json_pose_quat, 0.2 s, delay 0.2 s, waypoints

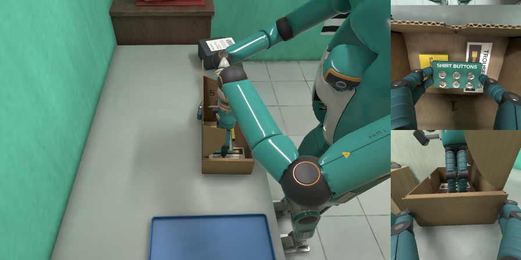R 408 -55 835, 3 96 -26, 100 -3 1, 126, tips 0 -81 141, 12 81 142, -12 80 142. L 417 47 835, 2 -2 -100, 4 100 -2, 85, tips 0 53 145, 12 -50 146, -12 -50 147. Base. Camera 514 585 1500, -1 -65 -76, -100 2 0
{"right": {"position": [0.408, -0.055, 0.835], "rotation": [0.421, -0.569, -0.555, -0.437], "gripper": 0.126, "thumb": [0.000, -0.081, 0.141], "index": [0.012, 0.081, 0.142], "middle": [-0.012, 0.080, 0.142]}, "left": {"position": [0.417, 0.047, 0.835], "rotation": [0.010, 0.021, 1.000, -0.009], "gripper": 0.085, "thumb": [0.000, 0.053, 0.145], "index": [0.012, -0.050, 0.146], "middle": [-0.012, -0.050, 0.147]}, "base": [0.000, 0.000, 0.000]}

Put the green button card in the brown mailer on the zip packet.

{"right": {"position": [0.407, -0.054, 0.835], "rotation": [0.420, -0.568, -0.556, -0.437], "thumb": [0.000, -0.067, 0.147], "index": [0.012, 0.068, 0.147], "middle": [-0.012, 0.070, 0.147]}, "left": {"position": [0.417, 0.047, 0.833], "gripper": 0.071, "thumb": [0.000, 0.040, 0.145], "index": [0.012, -0.039, 0.146], "middle": [-0.012, -0.040, 0.147]}}
